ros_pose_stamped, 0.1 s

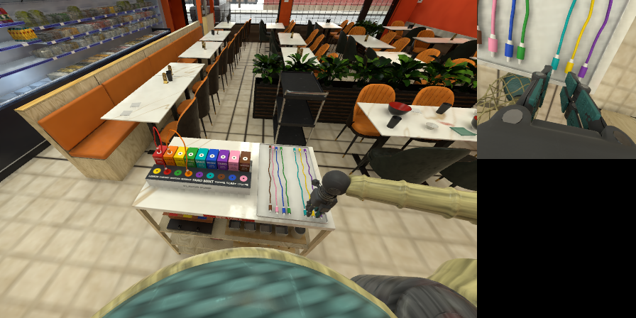R 414 -417 983, 5 0 -100, -31 -95 -1, 27. Base. Head -11 46. Camera 128 -17 1689, 68 -13 -72, -19 -98 0
pose: {position: {x: 0.4141, y: -0.4174, z: 0.9828}, orientation: {x: -0.987, y: 0.158, z: -0.027, w: 0.002}}
gripper: {position: 0.0273}
base: {forward: 0.0000, left: 0.0000, turn_left: 0.000}
head: {pan: -0.196, tilt: 0.801}

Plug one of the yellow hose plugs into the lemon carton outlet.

pose: {position: {x: 0.4026, y: -0.4309, z: 0.9821}, orientation: {x: -0.987, y: 0.160, z: -0.002, w: -0.002}}
